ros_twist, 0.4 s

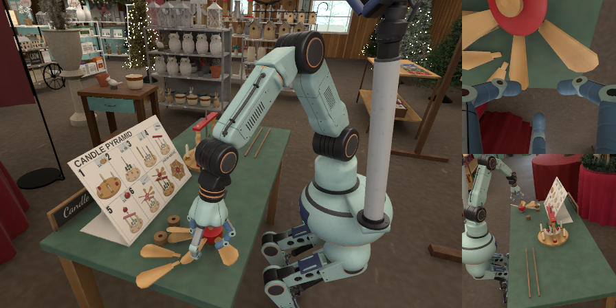R 376 370 101, 12 14 -98, -68 73 2, 54, tips 0 -34 136, 31 17 136, -30 17 136. Base. Camera 292 836 624, 4 -88 -47, -100 -6 2

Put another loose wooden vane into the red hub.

twist: {linear: {x: 0.041, y: 0.008, z: 0.000}, angular: {x: 0.21, y: -0.06, z: -0.69}}
gripper: {position: 0.053}
thumb: {thumb_x: 0.000, thumb_y: 0.000, thumb_z: 0.000}
index: {index_x: 0.000, index_y: 0.000, index_z: 0.000}
middle: {middle_x: 0.000, middle_y: 0.000, middle_z: 0.000}
cmd_vel: {linear: {x: 0.000, y: 0.000}, angular: {z: 0.000}}
